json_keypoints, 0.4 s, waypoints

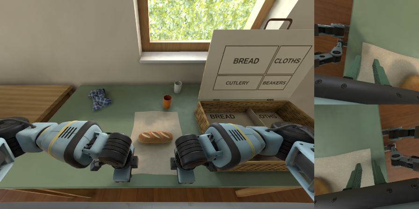R 304 -93 26, 0 -1 -100, -100 -1 0, 25. L 308 115 26, 0 0 -100, 100 2 0, 32. Base. Head 0 45. Camera 189 0 530, 71 0 -70, 0 -100 0
{"right": {"points": [304.4, -91.9, 145.8, 326.8, -92.5, 25.8, 281.9, -93.0, 25.8]}, "left": {"points": [308.0, 114.5, 146.2, 333.4, 115.1, 26.1, 281.7, 114.2, 26.3]}, "base": [0.0, 0.0, 0.000], "head": [0.002, 0.782]}

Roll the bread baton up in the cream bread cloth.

{"right": {"points": [304.4, -92.0, 144.9, 326.8, -92.6, 24.9, 281.9, -93.1, 24.9]}, "left": {"points": [308.0, 114.6, 144.2, 330.4, 115.1, 24.1, 284.7, 114.3, 24.3]}, "base": [0.0, -0.2, 0.000], "head": [0.002, 0.784]}
